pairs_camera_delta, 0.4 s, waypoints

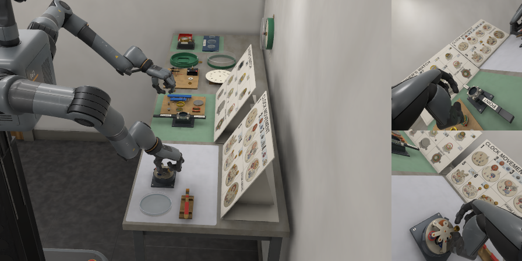R -92 148 1679, -1 84 54, 95 -15 26, 7, tips 17 29 107, 25 63 109, 6 43 72, -13 40 64. L -120 -162 2031, 34 86 39, -86 12 50, 9, tips 17 -28 107, 26 -64 109, 6 -43 74, -13 -40 66. Base. Camera 1092, 1 -84 -55

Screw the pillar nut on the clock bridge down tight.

R: position x=+4 y=-2 z=+2 rotation rx=+0.7 ry=-36.3 rz=-23.8 grip=+1 thumb thumb_x=+0 thumb_y=+0 thumb_z=+0 index index_x=+0 index_y=+1 index_z=+0 middle middle_x=+0 middle_y=+1 middle_z=+2 ring ring_x=+0 ring_y=+0 ring_z=+3 | L: position x=+0 y=+0 z=+0 thumb thumb_x=+0 thumb_y=+0 thumb_z=+0 index index_x=+0 index_y=+1 index_z=+0 middle middle_x=+0 middle_y=+0 middle_z=+0 ring ring_x=+0 ring_y=+0 ring_z=+0 | base forward=+0 left=+0 turn_left=+0.0
